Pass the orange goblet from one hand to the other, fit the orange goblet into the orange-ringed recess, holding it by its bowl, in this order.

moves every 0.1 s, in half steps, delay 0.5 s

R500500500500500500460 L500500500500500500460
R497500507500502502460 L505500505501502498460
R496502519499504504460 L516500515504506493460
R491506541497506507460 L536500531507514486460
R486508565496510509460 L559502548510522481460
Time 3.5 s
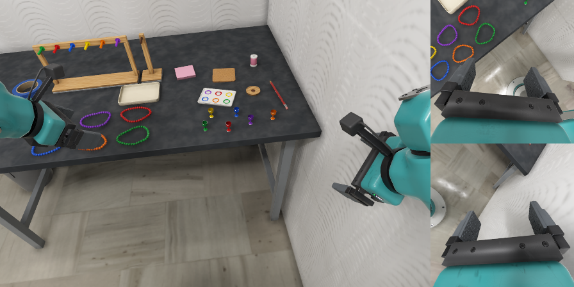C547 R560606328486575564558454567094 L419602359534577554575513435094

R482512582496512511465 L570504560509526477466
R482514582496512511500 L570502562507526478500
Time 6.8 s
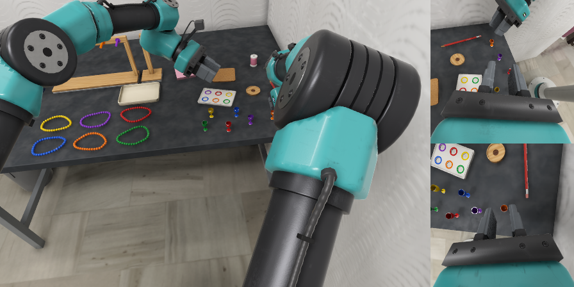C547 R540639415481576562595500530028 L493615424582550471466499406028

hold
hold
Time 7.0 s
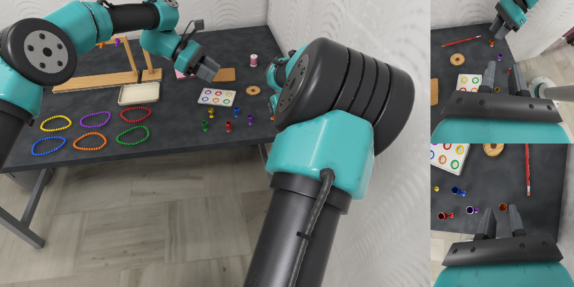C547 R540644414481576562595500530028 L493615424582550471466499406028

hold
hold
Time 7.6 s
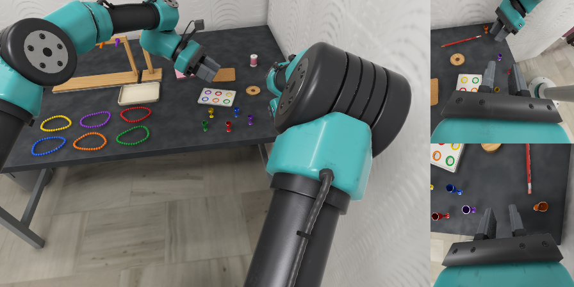C547 R540646414481576562596500529028 L493615424582550471466499406028

R518494508518528506500
R520496508515532505500
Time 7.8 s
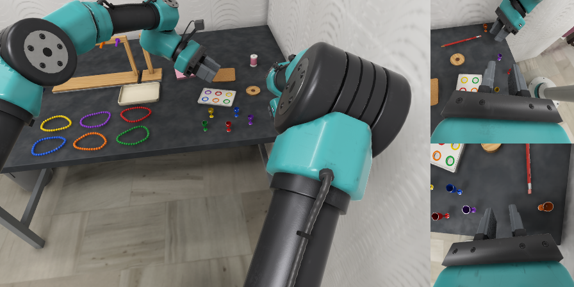C547 R540646414481576562596500529028 L493615424582550471466499406028

R518498506513532501500
R518498506510532500500
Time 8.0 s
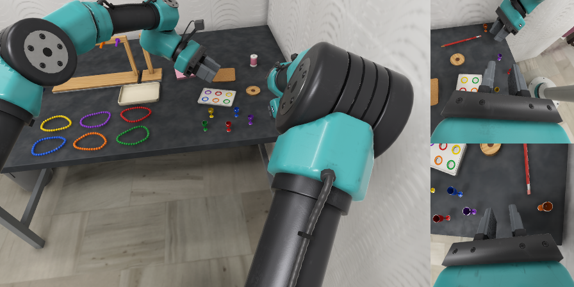C547 R540645414482574565597500526028 L493615424582550471466499406028

R518498506508530500500
R515498505504528499500
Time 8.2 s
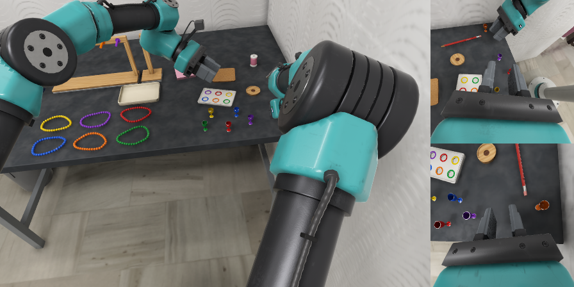C547 R541645415487569571598501517028 L493615424582550471466499406028

R515498505501528498500
R517500504500532498500
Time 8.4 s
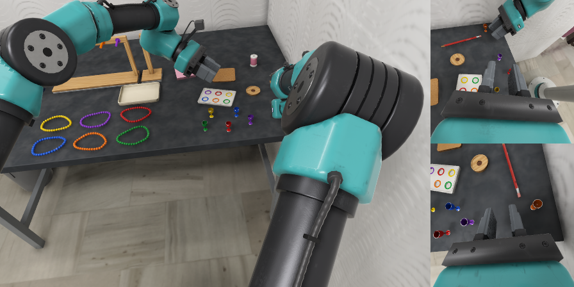C547 R544644416494564577600502506028 L493615424582550471466499406028

R519502502498532500500
R519500504496534501500
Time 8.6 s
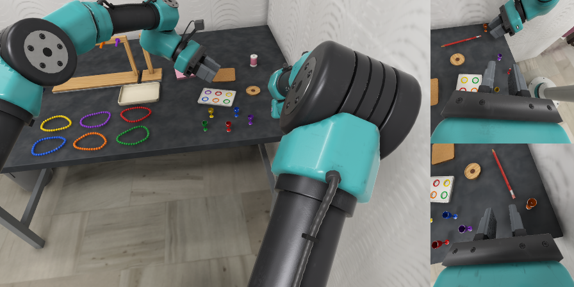C547 R545644416501562579600502497028 L493615424582550471466499406028

R519502502494534501500
R517502502493534504500
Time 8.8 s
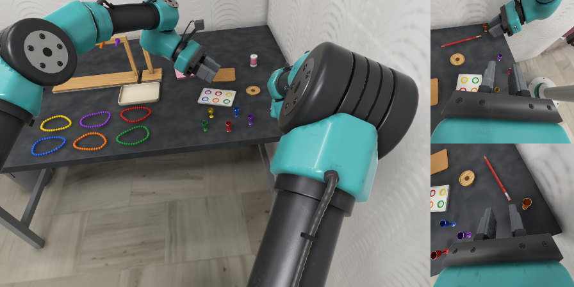C547 R547644417512559580599502483028 L493615424582550471466499406028

R519502502489534507500
R516502500487532507500
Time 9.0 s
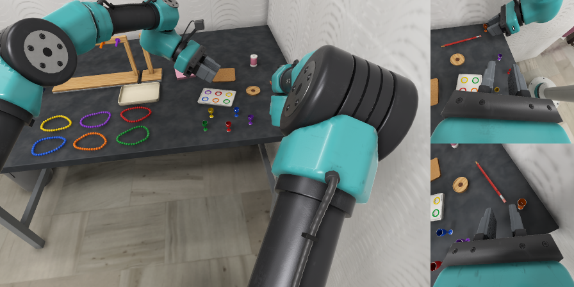C547 R549644418520559578597501475028 L493615424582550471466499406028

R516502498486532510500
R512502499487530513500
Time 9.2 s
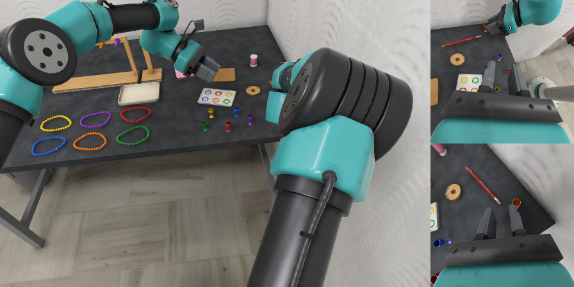C547 R552644418532560573591501459028 L493615424582550471466499406028

R508504500487524515500
R504502499490516511500
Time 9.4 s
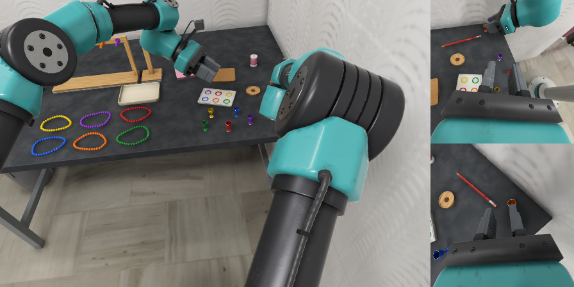C547 R554644418541562567585501448028 L493615424582550471466499406028

R502500500495508505500
R500502500499502502500
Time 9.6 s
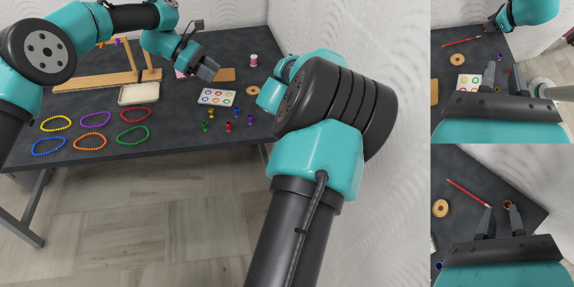C547 R556644418547566558578500437028 L493615424582550471466499406028

hold
hold
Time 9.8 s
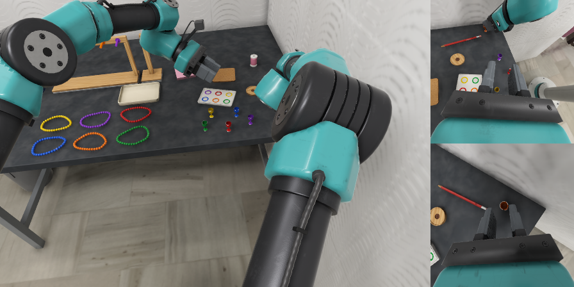C547 R557645418550572549570500429028 L493615424582550471466499406028

hold
R503524503
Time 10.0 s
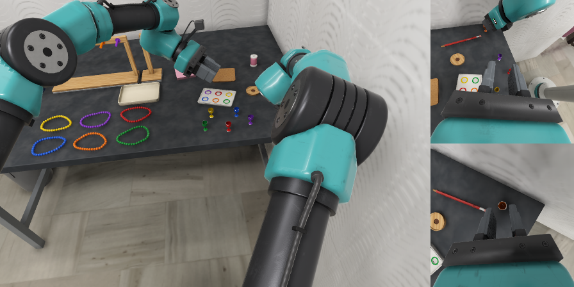C547 R557645418550575544566500425028 L493615424582550471466499406028

R505548505
R505548505
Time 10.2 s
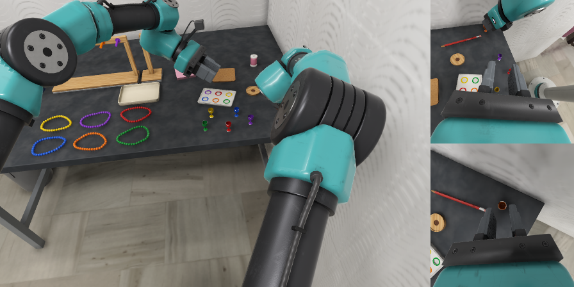C547 R557645418549576541565500424028 L493615424582550471466499406028

R503528503
R500512500
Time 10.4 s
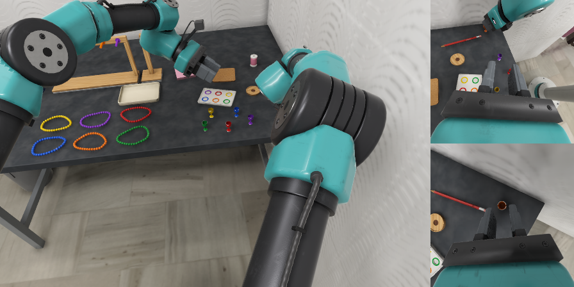C547 R557645418549577542565500424028 L493615424582550471466499406028

hold
R498500500
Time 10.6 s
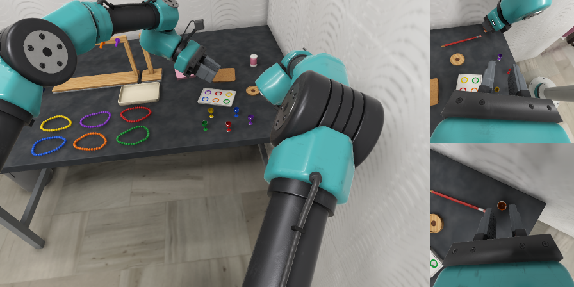C547 R558649418549577541565500424028 L493615424582550471466499406028

hold
hold
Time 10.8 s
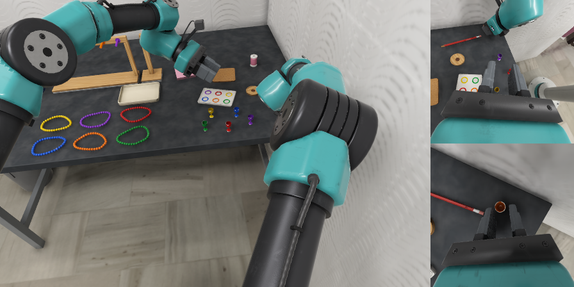C547 R558653419549577542565500424028 L493615424582550471466499406028

hold
R500500500500502500497
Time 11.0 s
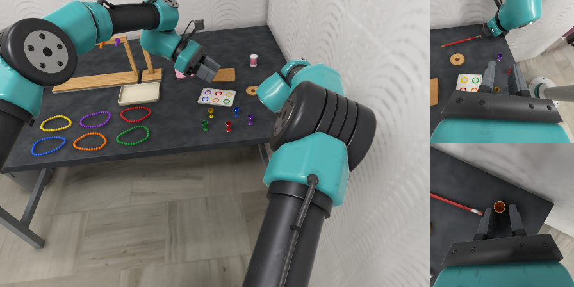C547 R558654419549576542565500424028 L493615424582550471466499406028

R500500500500502500496
hold
R500500500500500500497
hold
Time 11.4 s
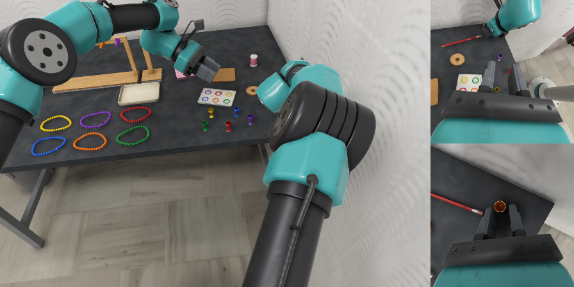C547 R558654419549576542565500424028 L493615424582550471466499406028

R500500500500500500497
hold
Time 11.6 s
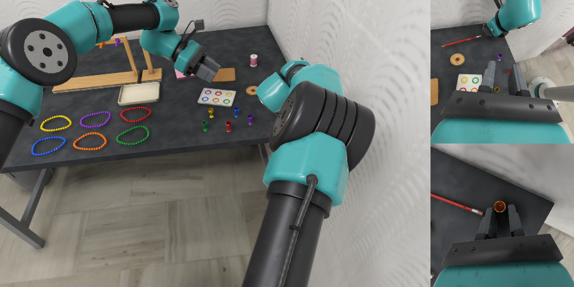C547 R558654419550576541564500423024 L493615424582550471466499406028

R500500500500500500497
hold
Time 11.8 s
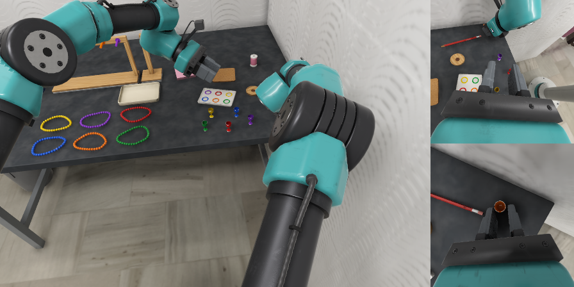C547 R558654419550576541564500423021 L493615424582550471466499406028

hold
R500500500500500500496
